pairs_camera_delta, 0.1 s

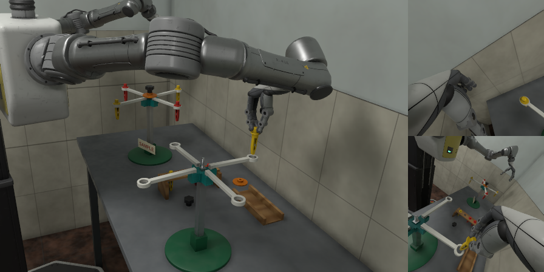R 143 -26 992, -10 93 35, -52 -35 78, 4, tips 17 39 134, 26 61 136, 7 58 135, -11 47 60. L -176 -391 1613, -5 92 39, -80 19 -57, 104, tips 9 10 133, 25 -112 135, 7 -113 135, -11 -113 131. Base. Camera 705, 5 -92 -39

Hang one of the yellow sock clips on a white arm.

R: position x=+1 y=+11 z=+1 rotation rx=+1.5 ry=+0.9 rz=+0.7 grip=-4 thumb thumb_x=-2 thumb_y=+9 thumb_z=-2 index index_x=-2 index_y=-7 index_z=-2 middle middle_x=+0 middle_y=-2 middle_z=-1 ring ring_x=+0 ring_y=-1 ring_z=+0 | L: position x=+0 y=+0 z=+0 rotation rx=-0.1 ry=+0.0 rz=+0.0 | base forward=+0 left=+0 turn_left=+0.0
